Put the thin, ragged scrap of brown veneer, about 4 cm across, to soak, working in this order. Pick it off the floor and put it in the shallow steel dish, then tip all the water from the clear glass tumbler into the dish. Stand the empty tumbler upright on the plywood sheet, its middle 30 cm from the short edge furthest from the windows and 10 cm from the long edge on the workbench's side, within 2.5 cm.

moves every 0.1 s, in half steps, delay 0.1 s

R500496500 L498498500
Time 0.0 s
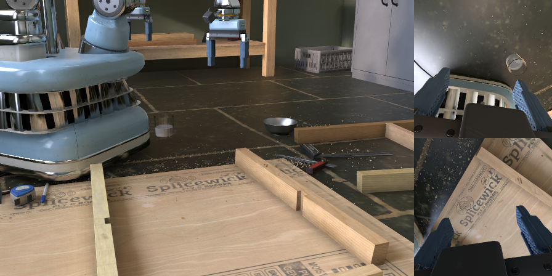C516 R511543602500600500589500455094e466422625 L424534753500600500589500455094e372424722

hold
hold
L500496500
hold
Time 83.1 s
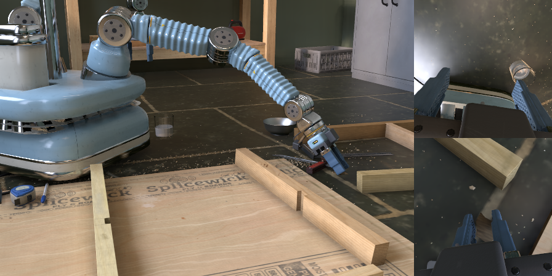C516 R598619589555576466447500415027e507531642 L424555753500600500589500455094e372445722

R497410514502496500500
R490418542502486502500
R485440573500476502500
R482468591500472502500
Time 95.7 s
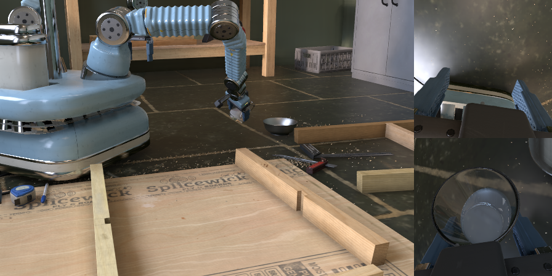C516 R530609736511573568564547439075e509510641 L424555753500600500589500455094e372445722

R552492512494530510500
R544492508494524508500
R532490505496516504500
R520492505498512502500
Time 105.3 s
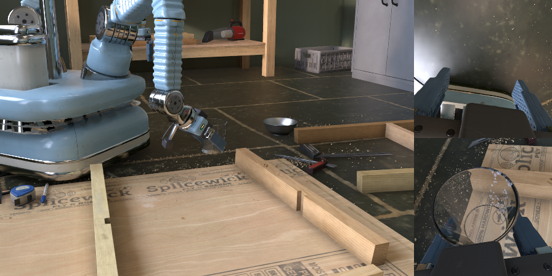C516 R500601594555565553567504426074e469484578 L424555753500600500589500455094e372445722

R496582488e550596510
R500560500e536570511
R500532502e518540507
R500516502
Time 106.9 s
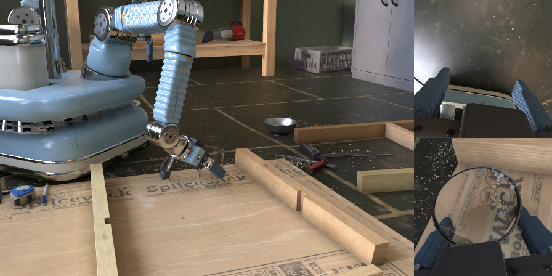C516 R498619589555564553568501427093e478505579 L424555753500600500589500455094e372445722

R460440460e500468506
R456422458e496452508
R461412464e499446514
R473414475e499444518
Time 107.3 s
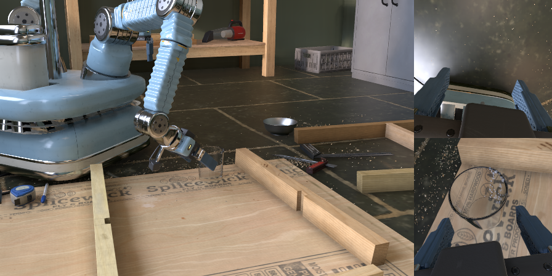C516 R492611583556565552568501427093e477498579 L424555753500600500589500455094e372445722

R485432485
R492458492
R496480496
hold
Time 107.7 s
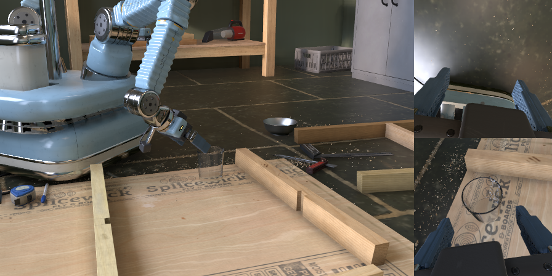C516 R487596579555565552568501427093e477489582 L424555753500600500589500455094e372445722

hold
hold
hold
hold
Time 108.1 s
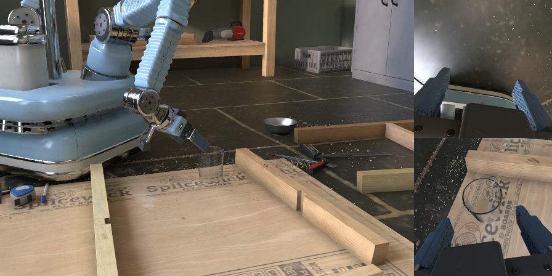C516 R487595578555564553568501427093e476488582 L424555753500600500589500455094e372445722

R500498502
hold
hold
hold
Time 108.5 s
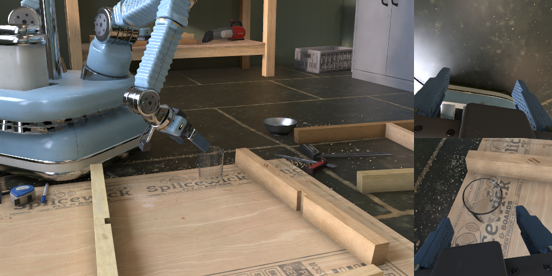C516 R487595579555564553568501427093e476488582 L424555753500600500589500455094e372445722

hold
hold
hold
hold
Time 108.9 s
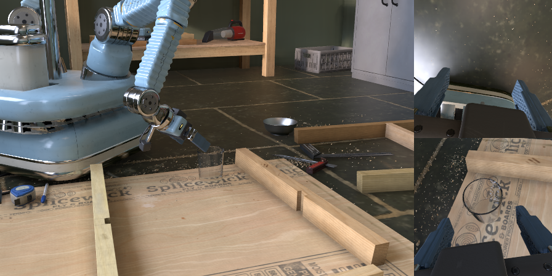C516 R487595579555564553568501427093e477488582 L424555753500600500589500455094e372445722

hold
hold
hold
hold
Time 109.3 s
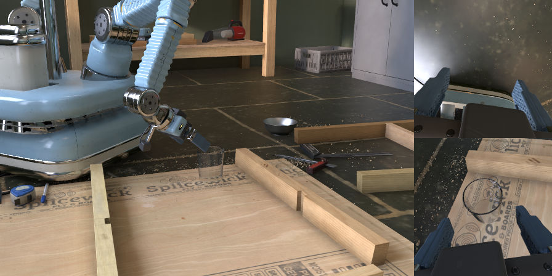C516 R487595579555564553568501427093e477488582 L424555753500600500589500455094e372445722

hold
hold
hold
hold
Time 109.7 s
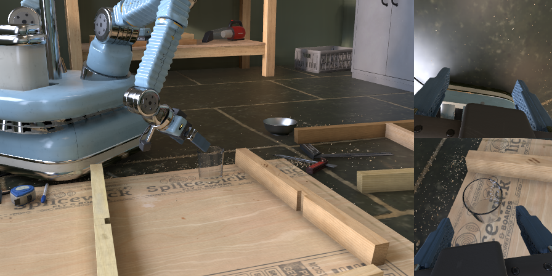C516 R487595579555564553568501427093e477488582 L424555753500600500589500455094e372445722

hold
hold
hold
hold
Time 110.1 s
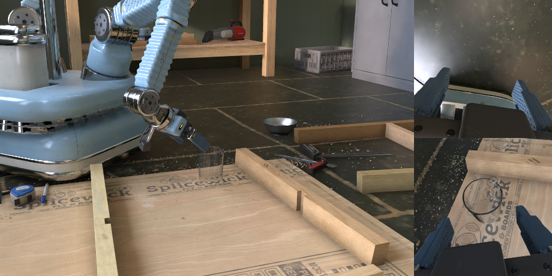C516 R487595579555564553568501427093e477488582 L424555753500600500589500455094e372445722

done
